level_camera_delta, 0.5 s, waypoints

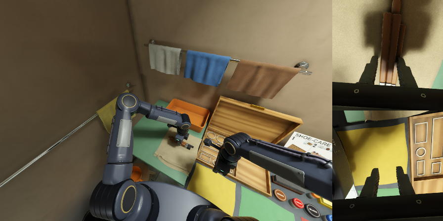R 242 569 183, -1 100 0, 53 0 85, 30. L 100 706 394, 0 100 0, 50 0 87, 34. Base. Head 15 45. Camera 736, 0 71 71, 100 0 0

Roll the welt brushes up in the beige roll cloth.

R499517525 L498472501500500500500 B500501500 E501500
